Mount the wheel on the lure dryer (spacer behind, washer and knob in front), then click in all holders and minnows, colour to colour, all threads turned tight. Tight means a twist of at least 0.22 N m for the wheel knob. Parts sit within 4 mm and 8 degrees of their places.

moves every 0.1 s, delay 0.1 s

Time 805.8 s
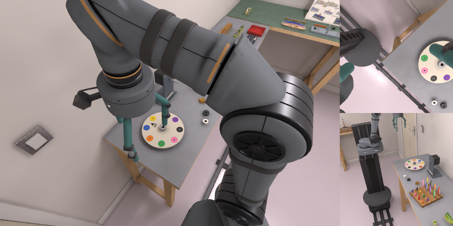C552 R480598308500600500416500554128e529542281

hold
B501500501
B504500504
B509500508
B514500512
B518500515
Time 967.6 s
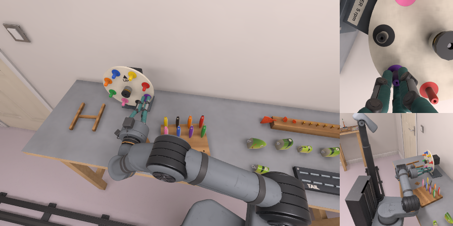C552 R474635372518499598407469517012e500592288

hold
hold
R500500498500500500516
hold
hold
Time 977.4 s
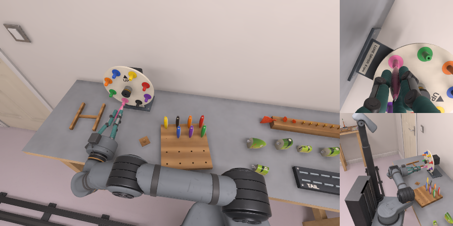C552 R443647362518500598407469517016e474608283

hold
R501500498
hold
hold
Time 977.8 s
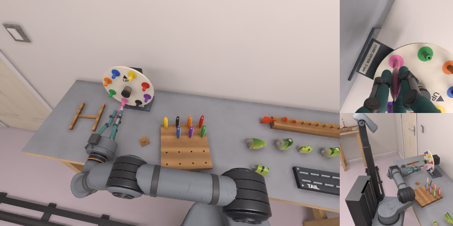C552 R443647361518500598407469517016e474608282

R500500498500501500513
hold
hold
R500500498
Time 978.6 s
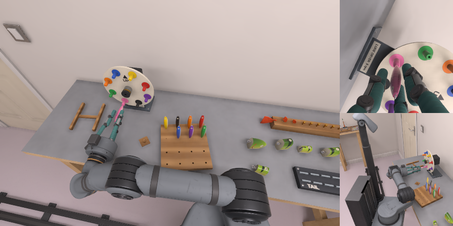C552 R443647361519500598407469518029e473608282

R496500479
R494499468
R496496461496500498500
R503491459490500496500
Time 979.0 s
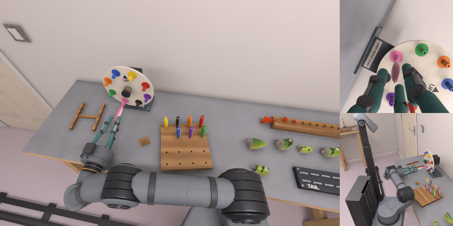C552 R442647350519501598407469518029e472607276

R514483465483499493500
R527473474477498490500
R537467484473497489500
R542465492472496489500
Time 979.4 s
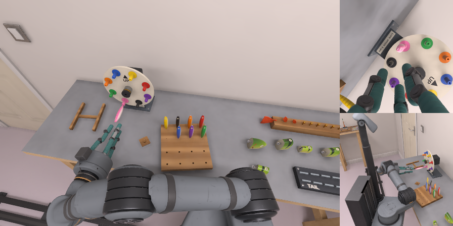C552 R449638336517526595403486521029e481588268

R544466498471494489500
R545467503471492489500
R547470508471491490500
R549475511472490492500
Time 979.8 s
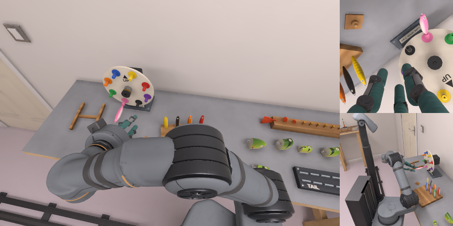C552 R468623335514561578401509510029e509559273

R551482514472488493500
R553489517472487494500
R553498518473486495500
R551506519474485497500
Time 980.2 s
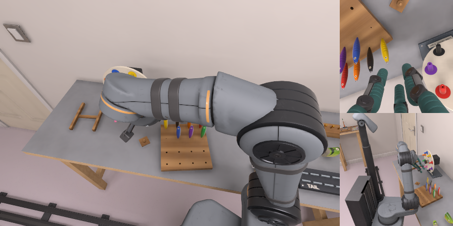C552 R490616341509587549403518485029e535547281

R550513518474484498500
R548519518474484500500
R542521516478485501500
R534521514483488502500
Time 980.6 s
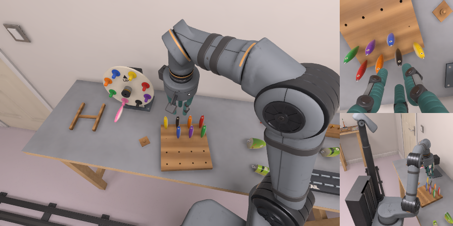C552 R512623349502599514410508458029e547547292

R525517509490492501500
R516513506496496500500
R508507503
R503503501
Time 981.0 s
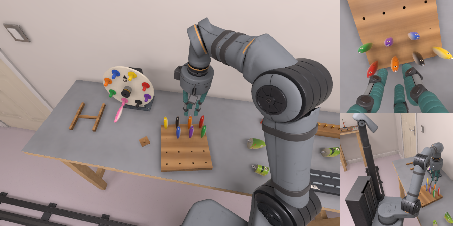C552 R521630353500600500414500448029e550551301

R500501500500500500500
hold
hold
R500505499
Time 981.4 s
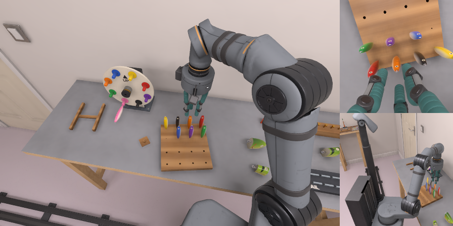C552 R522630353500600500414500448029e551551302

R500512498500500500496
R500523499
R500532500
R500533500
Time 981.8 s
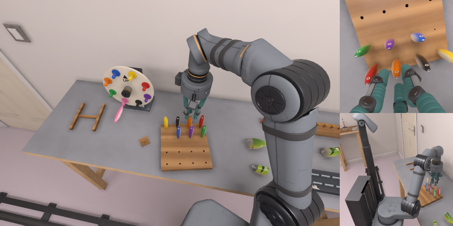C552 R522637353500600500414500448025e551552302

R500528500
R500519500
R499511500500500500475
R500505500
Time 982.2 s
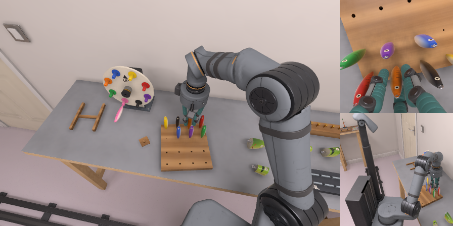C552 R521648353500600500414500448025e550555305

R500502499
hold
R500500500
hold
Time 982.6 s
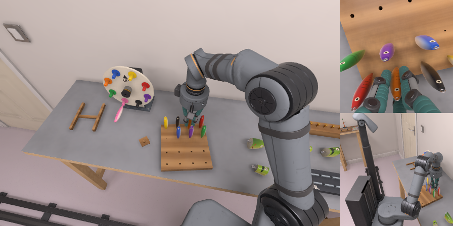C552 R521649353500600500414500448017e550555305

hold
hold
hold
R500495500
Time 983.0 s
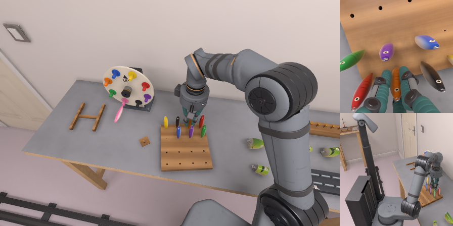C552 R521649353500600500414500448016e550555305

R500488500
R500483500
R499479500501500500500
R496470502506501499500
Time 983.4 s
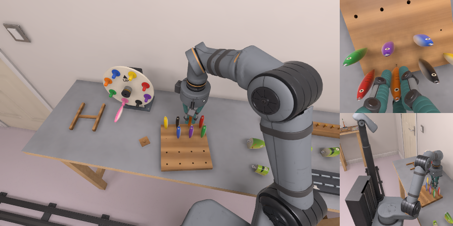C552 R521644353500600500414500448016e550554304

R492460504511502498500
R481453505517503497500
R470451505523504496500
R458457501526504495500
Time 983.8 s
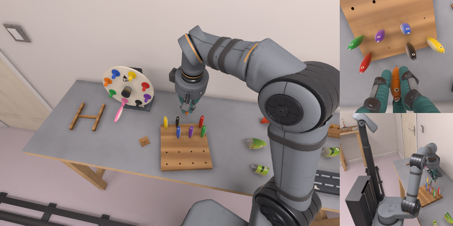C552 R515625355503598520413512453016e550548295

R451465495526504496500
R446475491526504497500
R443483487526504498500e461507486
R442490485526503498500
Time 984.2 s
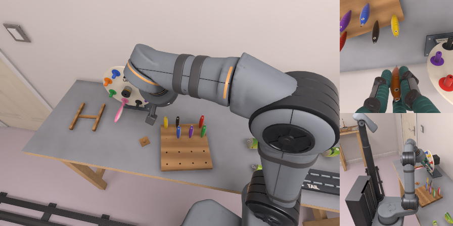C552 R494611352510582556411533467016e541545284

R441495485526503498500
R440501487526503498500
R439505490527502499500
R440509496527501499500
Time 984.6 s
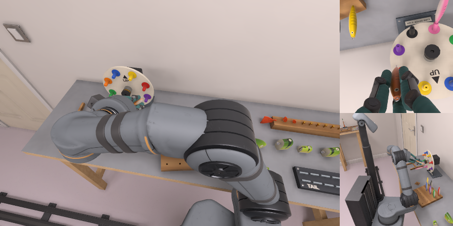C552 R468610346516555582411545487016e517552279

R441511502527501499500
R443513511527501499500
R447515519525500499500
R458514523520500500500
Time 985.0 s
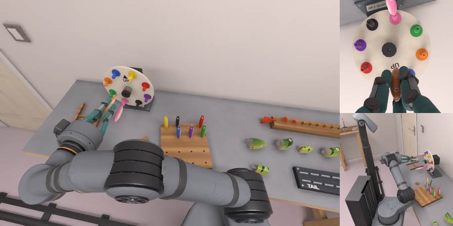C552 R443614348519519596412547508016e486572274

R470511524514499500500
R483507520508499499500
R493504515503499499500
R498502509
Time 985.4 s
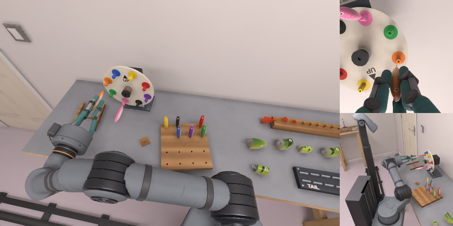C552 R431618356519500598412545517016e469590277

hold
hold
hold
R501499503
R501499504
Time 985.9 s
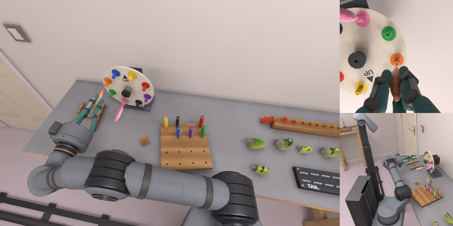C552 R430619357518501598412545516016e469591278

R501500505499500500500
R501500505
R502500506
R502500507
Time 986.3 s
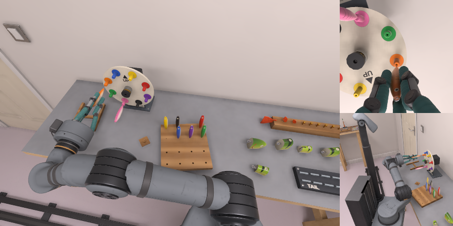C552 R431618359518501598412545516016e469591279

R502500510500499500500
R502500512
R502500508
hold
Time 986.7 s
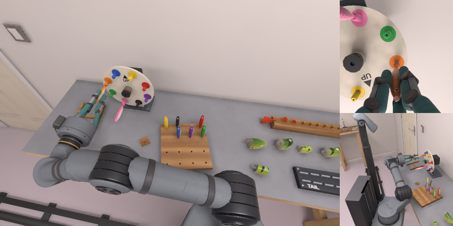C552 R432618363517501598412545515016e470591281

hold
R503501508
R505501512
R506502517
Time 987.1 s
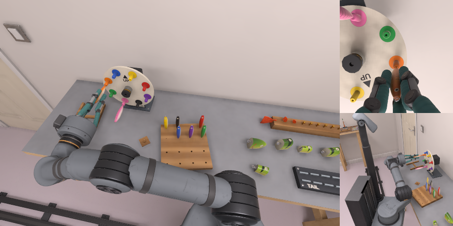C552 R432618364517501599412545515016e471591282

R507502520
R508502520
hold
R506501514
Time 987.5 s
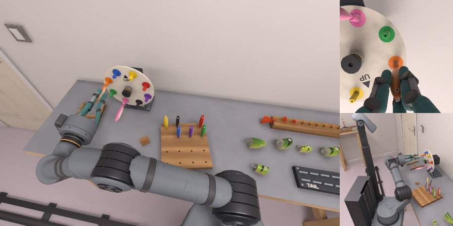C552 R432619365517501599412545514016e471591284

R504501507
R502501502
R501500498
R501500498
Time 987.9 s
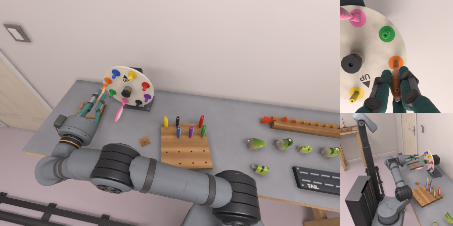C552 R431618364517501599412545514016e471591282

hold
hold
R500500498500501500513
hold
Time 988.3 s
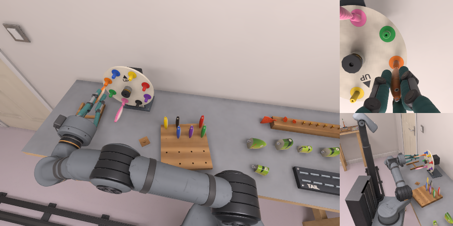C552 R432618363517501599412545515016e471591281

hold
hold
hold
hold
R499500495
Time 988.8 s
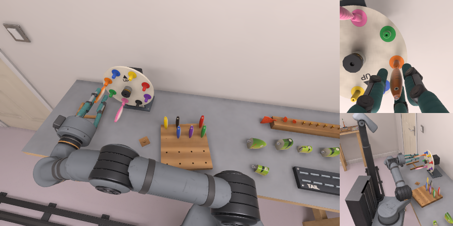C552 R432618363518501598412545515029e470591281

R498500489
R496500477
R495499465499500501500
R499499459494500502500
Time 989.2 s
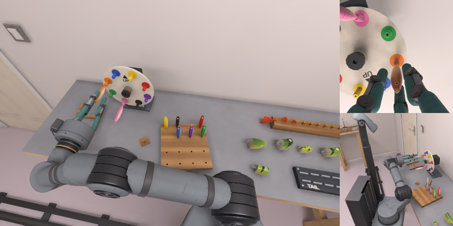C552 R431619358518501598412545515029e470590278

R511499461486501505500
R525498472479502507500
R537497485476502509500
R543496497474502509500
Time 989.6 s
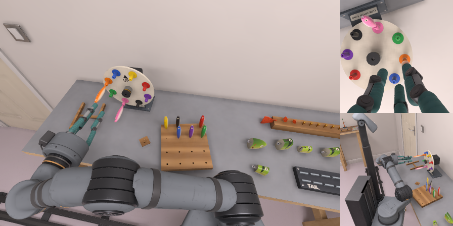C552 R435618342517520596409541507029e476579271

R544495505473503509500
R542496511473503509500
R541498515473503508500
R541501516473504508500
